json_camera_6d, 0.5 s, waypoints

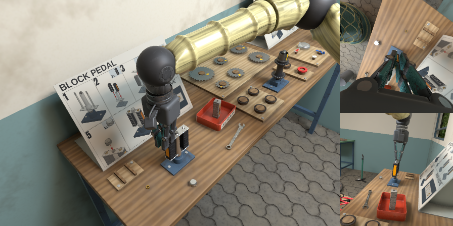R -14 72 706, 7 75 66, -82 -34 46, 9. Camera 667, -6 -75 -66
{"arm": {"position": [-0.014, 0.072, 0.706], "rotation": [-0.571, 0.573, -0.588, -0.818, -0.339, 0.464], "gripper": 0.009}}

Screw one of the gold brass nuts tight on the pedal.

{"arm": {"position": [-0.017, 0.070, 0.710], "rotation": [-0.794, 0.439, -0.419, -0.604, -0.497, 0.623], "gripper": 0.000}}
